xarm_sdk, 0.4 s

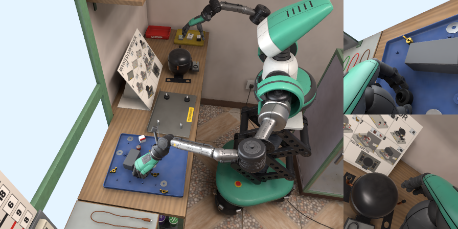R 523 -296 1042, -1 0 -100, 100 0 -1, 96, tips 15 -12 123, 21 106 124, 4 106 125, -13 107 122, -28 104 102. L 565 524 821, 1 1 -100, -80 -60 -1, 24, tips 14 -24 124, 24 -62 125, 6 -64 125, -10 -40 63, -21 -39 57. Base. Camera 288 1082 1848, 18 -66 -73, -97 -26 0
right.set_servo_cartesian([523.0, -296.2, 1041.6, -179.7, -0.1, 90.0])
right.set_gripper_position(850)
right.move_thumb(15.0, -12.1, 123.0)
right.move_index(21.1, 105.7, 124.2)
right.move_middle(4.0, 106.4, 125.3)
right.move_ring(-12.5, 106.8, 121.6)
right.move_little(-28.2, 104.4, 102.2)
left.set_servo_cartesian([565.2, 523.7, 821.1, -179.3, 0.2, -52.9])
left.set_gripper_position(211)
left.move_thumb(14.3, -23.8, 124.3)
left.move_index(24.2, -61.5, 125.5)
left.move_middle(6.1, -63.9, 125.3)
left.move_ring(-9.7, -40.4, 63.3)
left.move_little(-21.5, -39.3, 57.2)
base.move(0.0, 0.0, 0.0)

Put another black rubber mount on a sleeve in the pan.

right.set_servo_cartesian([522.8, -296.3, 1041.7, -179.7, -0.1, 90.0])
right.move_thumb(14.9, -12.0, 123.1)
right.move_index(21.1, 105.6, 124.2)
right.move_middle(3.9, 106.3, 125.3)
right.move_ring(-12.6, 106.7, 121.6)
right.move_little(-28.2, 104.3, 102.2)
left.set_servo_cartesian([570.0, 450.8, 855.9, -179.2, 0.2, -62.2])
left.set_gripper_position(79)
left.move_thumb(15.3, -28.8, 123.3)
left.move_index(23.7, -58.3, 124.4)
left.move_middle(6.1, -61.9, 124.3)
left.move_ring(-9.7, -40.4, 60.9)
left.move_little(-21.5, -40.3, 55.2)
base.move(0.1, 0.1, 0.0)
